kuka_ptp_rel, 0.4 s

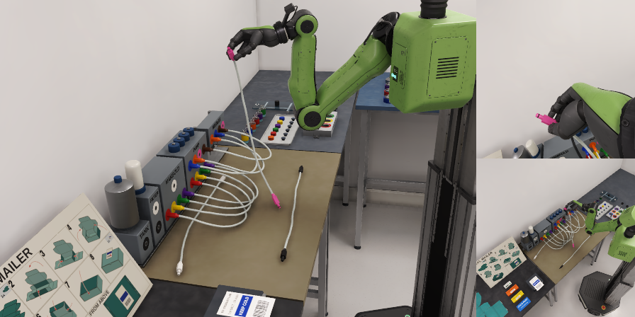R joints 42 6 140 -110 70, 546 -168 1356, 73 48 -48, 60 -79 13, 7, tips 14 34 125, 25 57 126, 7 56 125, -11 43 56. Torso joints 829. Base. Camera 720 1262 1720, -10 -90 -43, -99 14 -6

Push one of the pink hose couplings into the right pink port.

PTP_REL {A1 0.16, A2 0.13, A3 0.84, A4 -0.81, A5 0.08}
GRIP(0.0)
SET_base({forward 0.0, left 0.0, turn_left 0.20})
